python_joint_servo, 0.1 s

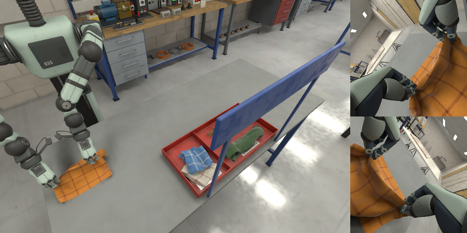R joints 112 16 11 93 -1 14 -30, 577 -205 64, 0 0 -100, 97 25 0, 0, tips 12 30 106, 18 42 106, 3 44 106, -11 39 102. L joints 98 -12 47 71 46 16 -4, 563 -57 65, -1 0 -100, -100 5 1, 0, tips 13 -34 105, 20 -43 106, 6 -42 105, -11 -38 103. Torso joints 835. Base. Camera 1115 25 770, -58 39 -72, 57 82 -1
right.servo_j([1.962, 0.277, 0.184, 1.623, -0.026, 0.242, -0.520])
right.gripper.move(0.000)
right.move_thumb(0.012, 0.030, 0.106)
right.move_index(0.018, 0.042, 0.106)
right.move_middle(0.003, 0.044, 0.106)
right.move_ring(-0.011, 0.039, 0.102)
left.servo_j([1.715, -0.217, 0.818, 1.241, 0.800, 0.271, -0.070])
left.gripper.move(0.000)
left.move_thumb(0.013, -0.034, 0.105)
left.move_index(0.020, -0.043, 0.106)
left.move_middle(0.006, -0.042, 0.105)
left.move_ring(-0.011, -0.038, 0.103)
torso.move(0.835)
base.move(0.000, 0.000, 0.000)

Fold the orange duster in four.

right.servo_j([2.026, 0.282, 0.181, 1.673, -0.010, 0.231, -0.512])
right.move_thumb(0.016, 0.066, 0.089)
right.move_index(0.016, 0.023, 0.097)
right.move_middle(0.004, 0.033, 0.101)
right.move_ring(-0.010, 0.038, 0.102)
left.servo_j([1.771, -0.197, 0.839, 1.306, 0.818, 0.274, -0.053])
left.move_thumb(0.017, -0.063, 0.090)
left.move_index(0.016, -0.026, 0.098)
left.move_middle(0.004, -0.033, 0.100)
left.move_ring(-0.011, -0.039, 0.103)
